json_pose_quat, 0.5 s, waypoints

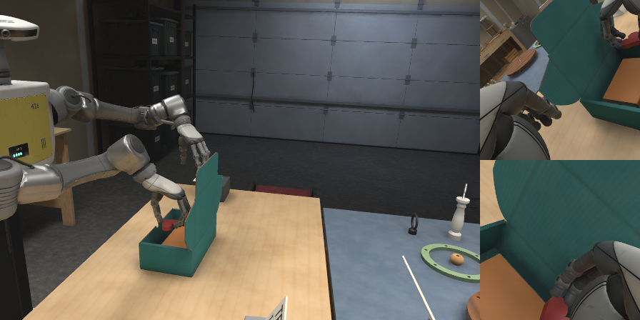R 627 -60 132, -1 0 -100, 97 24 -1, 38, tips 14 24 134, 26 78 136, 6 78 136, -12 71 131. L 581 255 203, 7 -5 -100, -82 57 -9, 104, tips 9 10 133, 25 -112 135, 7 -112 135, -11 -113 131. Base. Camera 996 -939 601, -18 94 -29, 98 20 4
{"right": {"position": [0.627, -0.060, 0.132], "rotation": [0.002, -0.618, -0.786, 0.002], "gripper": 0.038, "thumb": [0.014, 0.024, 0.134], "index": [0.026, 0.078, 0.136], "middle": [0.006, 0.078, 0.136], "ring": [-0.012, 0.071, 0.131]}, "left": {"position": [0.581, 0.255, 0.203], "rotation": [0.020, -0.463, 0.885, -0.039], "gripper": 0.104, "thumb": [0.009, 0.010, 0.133], "index": [0.025, -0.112, 0.135], "middle": [0.007, -0.112, 0.135], "ring": [-0.011, -0.113, 0.131]}, "base": [0.000, 0.000, 0.000]}

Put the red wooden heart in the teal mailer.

{"right": {"position": [0.629, -0.003, 0.094], "rotation": [0.001, -0.621, -0.784, 0.002], "gripper": 0.023, "thumb": [0.017, 0.059, 0.122], "index": [0.023, 0.055, 0.129], "middle": [0.007, 0.064, 0.131]}, "left": {"position": [0.581, 0.254, 0.203], "rotation": [0.019, -0.466, 0.884, -0.037], "thumb": [0.009, 0.011, 0.133], "ring": [-0.011, -0.114, 0.131]}, "base": [0.001, -0.001, 0.000]}
